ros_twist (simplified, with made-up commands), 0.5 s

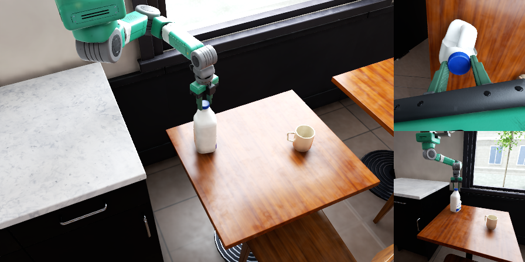R 336 -73 994, 0 0 -100, 94 34 0, 41. Base. Camera -102 -1068 1969, 26 64 -72, 92 -40 -3

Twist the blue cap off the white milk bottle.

twist: {linear: {x: 0.001, y: 0.000, z: 0.005}, angular: {x: 0.00, y: 0.00, z: -0.40}}
gripper: {position: 0.031}
cmd_vel: {linear: {x: 0.000, y: 0.000}, angular: {z: 0.000}}
